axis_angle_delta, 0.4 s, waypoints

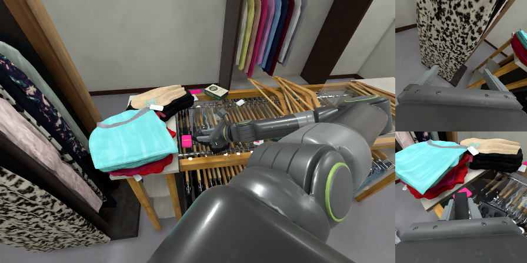R 393 -479 99, 83 9 -55, 13 -99 3, 33. L 550 286 30, 76 -43 -49, -31 -90 32, 110. Camera 103 -66 634, 43 -56 -71, -79 -61 0

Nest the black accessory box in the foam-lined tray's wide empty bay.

right position: -2.2 -2.5 0.0; rotation: -0.07 0.11 0.99 25.5; gripper: 3.0
left position: 0.0 0.0 0.0; rotation: -0.50 -0.86 -0.06 0.1
